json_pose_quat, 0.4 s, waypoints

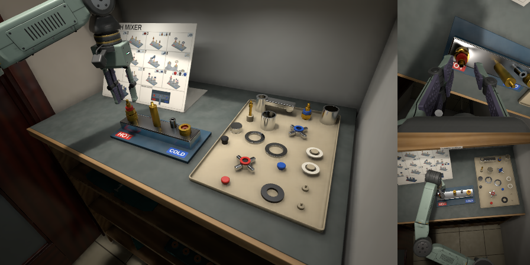R 711 234 129, 0 0 -100, 43 -90 0, 35. Base. Camera 351 -286 403, 65 48 -59, 54 -83 -9
{"arm": {"position": [0.711, 0.234, 0.129], "rotation": [0.000, 0.976, 0.218, 0.001], "gripper": 0.035}, "base": [0.000, 0.000, 0.000]}

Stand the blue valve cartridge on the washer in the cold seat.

{"arm": {"position": [0.697, 0.172, 0.151], "rotation": [0.000, 0.983, 0.185, 0.000]}}
